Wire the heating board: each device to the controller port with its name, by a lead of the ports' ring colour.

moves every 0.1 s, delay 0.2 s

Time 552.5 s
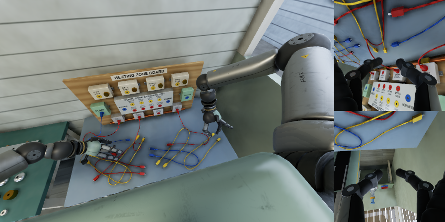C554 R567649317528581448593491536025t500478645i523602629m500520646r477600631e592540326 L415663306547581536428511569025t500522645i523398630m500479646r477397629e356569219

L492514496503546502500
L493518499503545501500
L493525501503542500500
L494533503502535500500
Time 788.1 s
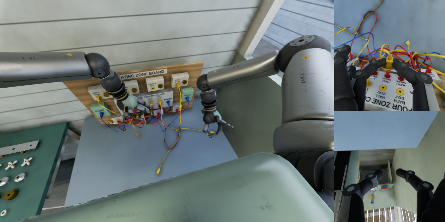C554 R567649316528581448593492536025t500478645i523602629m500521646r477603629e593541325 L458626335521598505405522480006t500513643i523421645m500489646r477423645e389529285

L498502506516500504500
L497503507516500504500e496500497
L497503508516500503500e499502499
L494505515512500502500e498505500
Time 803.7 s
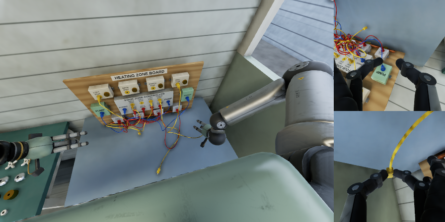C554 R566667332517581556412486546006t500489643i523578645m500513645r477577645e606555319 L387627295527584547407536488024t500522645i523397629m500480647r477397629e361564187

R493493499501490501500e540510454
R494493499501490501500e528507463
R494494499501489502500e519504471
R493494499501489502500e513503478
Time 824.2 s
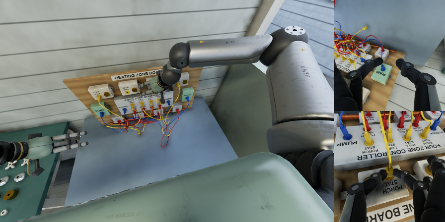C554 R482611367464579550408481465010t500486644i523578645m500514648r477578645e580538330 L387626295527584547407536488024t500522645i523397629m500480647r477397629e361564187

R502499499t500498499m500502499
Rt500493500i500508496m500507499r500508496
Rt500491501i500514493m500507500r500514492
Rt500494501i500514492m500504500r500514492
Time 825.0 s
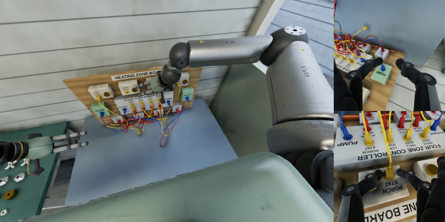C554 R482611367464579550408481465025t500478644i523593637m500521646r477592637e580538330 L387627295527584547407536488024t500522645i523397629m500480647r477397629e361564187

R503497493i500502498 L504503497499498499500t500504500m500496500
R505494485 L507509495498494497500
R512489472i500501499r500501499e508490496 L512519491496487493500e501497495
R521485460499500501500e516486492 L517528488494479488500e501493494
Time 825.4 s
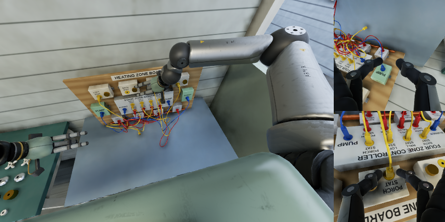C554 R482611366464579550408481465026t500478645i523601630m500521646r477601630e581537330 L388627294527584547408537487026t500523645i523397629m500479647r477397629e361564187

R535484458496500503500e535491484 L519531487493473485500e501491496
R548486463493500504500e555499474 L521531487492469484500e499488500
R559491472490501504500e567508463 L522529489493466485500e496484504
R565495479489501504500e574516450 L523529491495463485500e496483508
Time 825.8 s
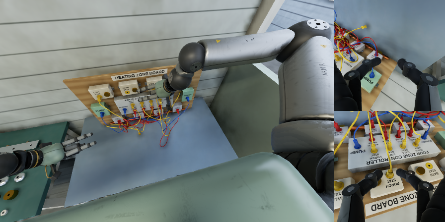C554 R493605350462580547409477465026t500478645i523602629m500521646r477602629e596534323 L395641290526584548427550453032t500526645i523397629m500476647r477397629e362561185

R565500485489501504500e568522442 L523524493498463485500e495486513
R564503487489501504500e561525436 L522523493500462484500e493492521
R563508490492500503500 L522522495501462484500e490501530
R564513493496500501500 L524521497503462483500
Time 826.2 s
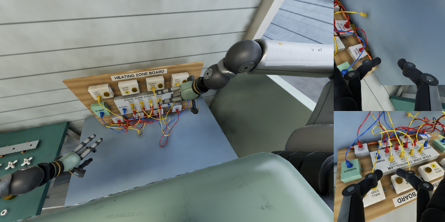C554 R516603342458583537410467471026t500478645i523602629m500521646r477602629e619539306 L402651287519582554468557424032t500526645i523397629m500476647r477397629e360555188

R559518495 L523519498504465484500
R553521496 L521517499505468485500
R548522497 L521515501506470486500e502547551
R542521498 L521514502507472486500
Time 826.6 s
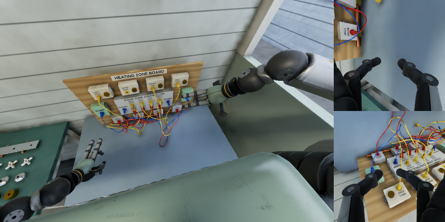C554 R543609338455584531411463473026t500478645i523602629m500521646r477602629e637551277 L412661286506577563527560424032t500526645i523397629m500476647r477397629e355560204

R538521498500500500500 L522514502508473486500
R526515498 L518510502508477489500
R514507498 L514507502507483492500
R507503499e500504496 L512505503507487493500
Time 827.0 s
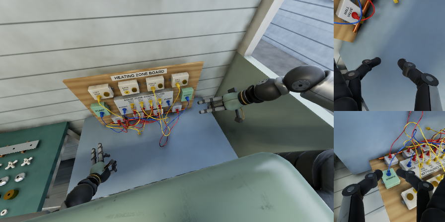C554 R562618337455584530411462473026t500478645i523602629m500521646r477602629e641556259 L421667287494571570567554450032t500526645i523397629m500476647r477397629e359583223

R504503499 L513505504507487493500e523539488
R504503499 L513505504506487493500e525538468
R504501498 L513505503506487493500e529537459
L517505504508486492500e536538460
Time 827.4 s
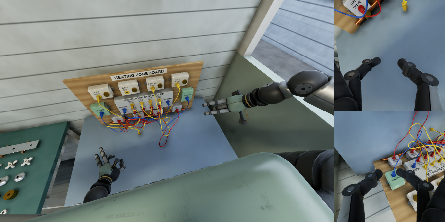C554 R566621337455584530411462473026t500478645i523602629m500521646r477602629e642557255 L428670288487565574583548472032t500526645i523397629m500476647r477397629e369601225

L519507504510484490500e544538463
L520507506510483490500e549535468
L526509510513480487500e562537472
R500500499 L535511515518477485500e581538474
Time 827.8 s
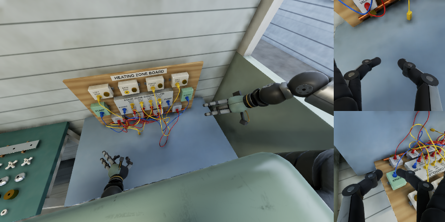C554 R568621337455584530411462473026t500478645i523602629m500521646r477602629e641557255 L435673291478559578592538496032t500526645i523397629m500476647r477397629e384618209

L541512522520477487500e593533481
L541512529520480492500e599524493
L533512540516486499500e592515507
L523513550511491504500e582507520
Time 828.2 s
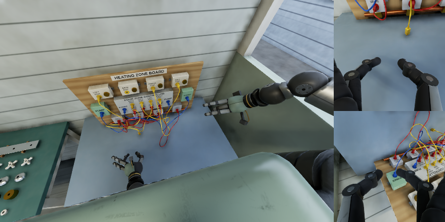C554 R568622337455584530411463473026t500478645i523602629m500521646r477602629e641557255 L450678299461544581592514537032t500526645i523397629m500476647r477397629e427635198

L505513552506496504500e552503527
L491512550
L486507537
L489503524
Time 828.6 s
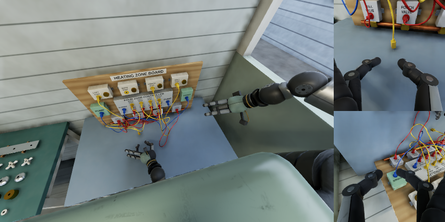C554 R567622337455584530411462474026t500478645i523602629m500521646r477602629e640557255 L457683317449531581586511550032t500526645i523397629m500476647r477397629e450637205

L495501510
hold
hold
hold
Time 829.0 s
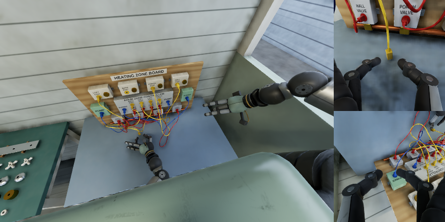C554 R567622337455584530411463473026t500478645i523602629m500521646r477602629e641557254 L453686328450530581586511549032t500526645i523397629m500476647r477397629e451638213

hold
hold
R498498499 L498499499
R497498499 L498499499
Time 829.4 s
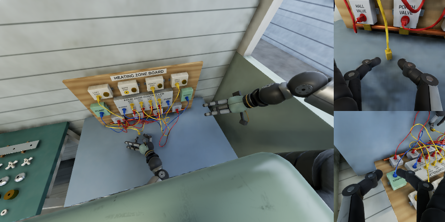C554 R567622337455584530411462474026t500478645i523602629m500521646r477602629e641557254 L453686329450530581586511549032t500526645i523397629m500476647r477397629e450638213

L498499499
R498499498
hold
hold
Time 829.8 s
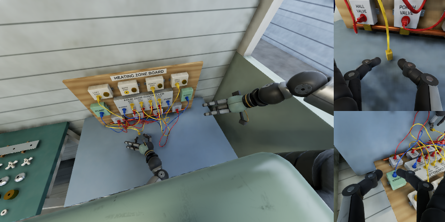C554 R567622337455584530411462474026t500478645i523602629m500521646r477602629e641557255 L452686329450530581586511549032t500526645i523397629m500476647r477397629e450638213

L497500502501498499500
L495501506502497498500t500499500m500502500
L493502509502497498500m500501500
L492503509502497498500t500498500m500502500
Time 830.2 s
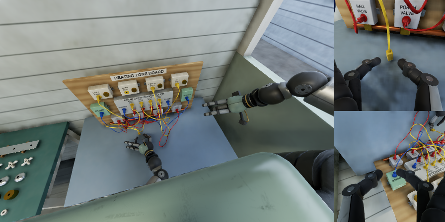C554 R567622337455584530411463473026t500478645i523602629m500521646r477602629e641557255 L452686330449530580586509551032t500526645i523397629m500476647r477397629e451638215

L493501508t500497499i500501501m500505498r500501501
L495500505501499500500t500492498i500503503m500513496r500504504
L496500503500499500500t500499500i500501500m500501500r500501500
L498500501t500493498i500501501m500509497r500501501
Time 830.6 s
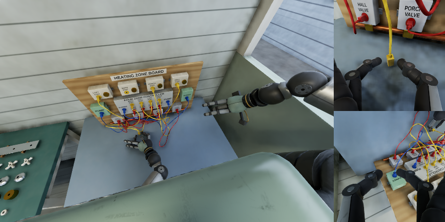C554 R567622337455584530411462474026t500478645i523602629m500521646r477602629e641557255 L449687334447529579584507554026t500524645i523397629m500480646r477397629e452638218

L499500500t500501501i500498498m500495502r500498498
R499499499
Lt500500501m500498502
Lt500496501i500498498m500503501
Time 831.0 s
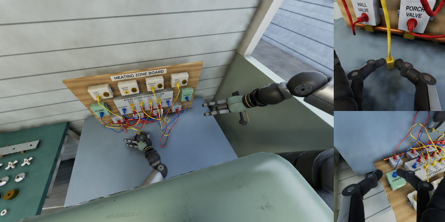C554 R567622337455584530411462473026t500478645i523602629m500521646r477602629e641557255 L448687334446530579584507554018t500520644i523400631m500484645r477398630e452638219

hold
Lt500495500m500505500
Lt500494500m500505500
Lt500494500m500506500
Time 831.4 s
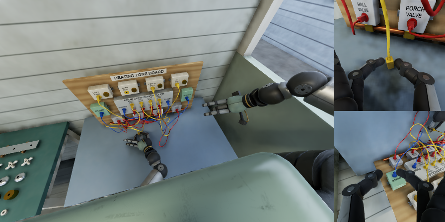C554 R567622337455584530411462474026t500478645i523602629m500521646r477602629e641557255 L448687334446530579584507554016t500518645i523400631m500484647r477401632e452638219

Lt500492497i500498498m500512495
Lt500479488i500501500m500534479r500499499
Lt500467477i500503503m500549459r500503502
Lt500464474i500505504m500551454r500505504
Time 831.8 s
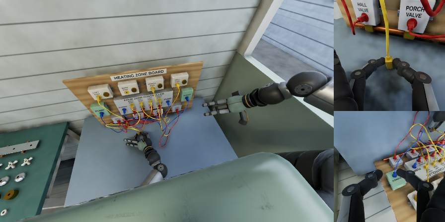C554 R567622337455584530411462474026t500478645i523602629m500521646r477602629e641557255 L448687334446529579584507554010t500514646i523400632m500486648r477401632e452638219

Li500505504m500551454r500505504
Lt500466477i500505504r500503502
Li500505503m500552454r500503502
hold
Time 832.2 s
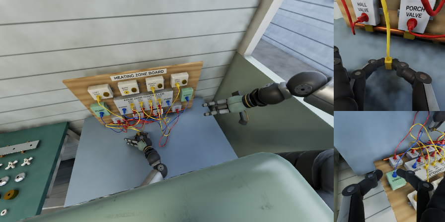C554 R567622337455584530411462473026t500478645i523602629m500521646r477602629e641557255 L448687334446530579584507554006t500511643i523406637m500487646r477408638e452638218

Li500503502r500503502
L501498496i500506503r500503502
L503497490
L504495480500501500500
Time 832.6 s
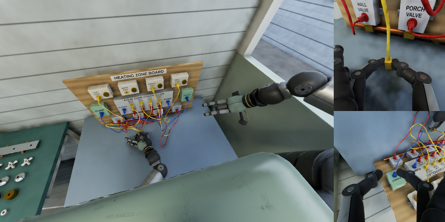C554 R567622337455584530411462474026t500478645i523602629m500521646r477602629e641557255 L448687334446530579584507554006t500511643i523411640m500487646r477411640e452638218

L503492467500502499500t500467478i500505502e486500471
L495490459498508498500
L482490458495517498500i500505502
L473490462492525501500e417480444
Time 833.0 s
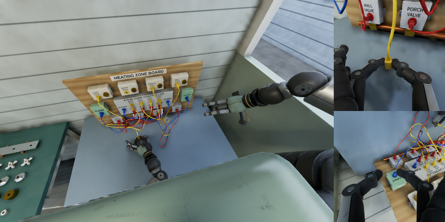C554 R566622337455584530411462474026t500478645i523602629m500521646r477602629e641557255 L449684322451532581587506550006t500511643i523419644m500487646r477413641e445638206

L471490469490530506500e420469448
L473489475490533511500e420460460
L476488479492534513500e414454481
L477487482495535514500
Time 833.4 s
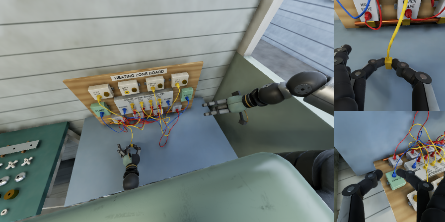C554 R567621337455584530411463473026t500478645i523602629m500521646r477602629e642557256 L440681310480541589598515515006t500511643i523422645m500487646r477413641e420630188

L477487483497535515500
L477485485499535518500
L477483486502535520500m500552452
L480481488505533521500
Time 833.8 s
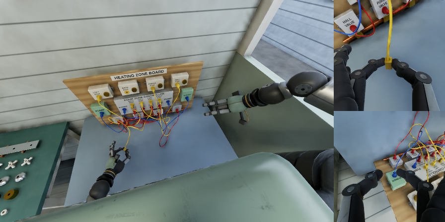C554 R567621337455584530411463473026t500478645i523602629m500521646r477602629e642557255 L431674301520548585582540459006t500511643i523422645m500487646r477413641e376601187

L482478489508531523500
L485475491511530525500
L487473493512528527500
L488471495513526527500
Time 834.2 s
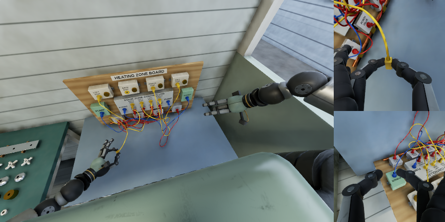C554 R567621337455584530411463473026t500478645i523602629m500521646r477602629e642557255 L424665296541551576537567435006t500511643i523422645m500487646r477413641e361577195

L491470496513525527500
L493468498513526527500
L495467500511527526500
L496467501510527525500
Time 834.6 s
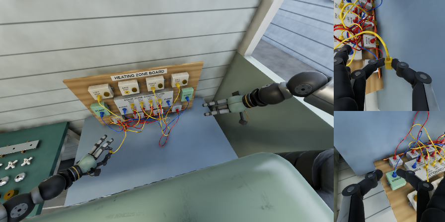C554 R567621337455584530411463473026t500478645i523602629m500521646r477602629e642557255 L420654294547555569487582444006t500511643i523422645m500487646r477413641e356562201

L498465503509528524500
L500464505507529522500
L501462508505530520500
L503461512502529517500e509460519
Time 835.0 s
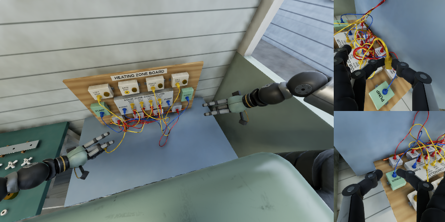C554 R567621337455584530411463474026t500478645i523602629m500521646r477602629e642557255 L418640295551564557439574471006t500511643i523422645m500487646r477413641e355539209

L505459519496524514500e511460530
L509460525492516511500e516458541
L513461531491508509500e524455548
L519464536492503510500
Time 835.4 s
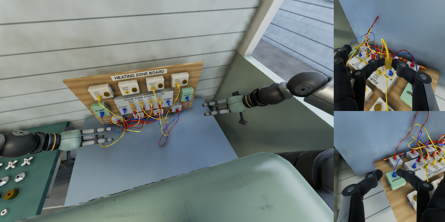C554 R567621337456584530411463474026t500478645i523602629m500521646r477602629e642557255 L420623302552577536417556499006t500511643i523422645m500487646r477413641e359521218

L525470538496499512500e532464549
L530477539500496513500t500468479e528479545
L532485538505494514500e524492545
L532494538508493514500e524499550
